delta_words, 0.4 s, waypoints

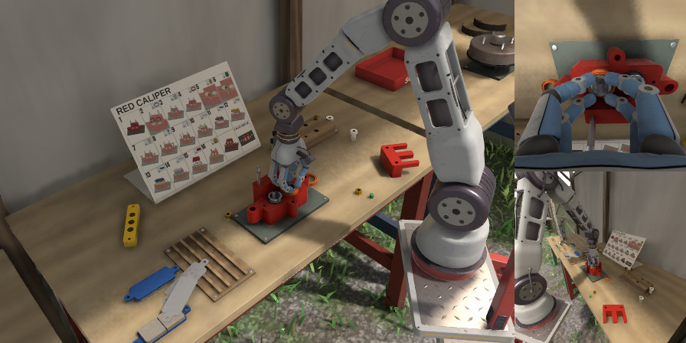R 48 845 1040, 0 100 0, -75 0 -66, 12, tips 18 -14 144, 18 14 145, -18 14 145, -18 -15 145. Base. Camera 1752, -3 61 79, 100 5 0

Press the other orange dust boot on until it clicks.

R right 10 up 80 away 20 cw 13 open 39t500479503i500520502m500520502r500481502 B500500500
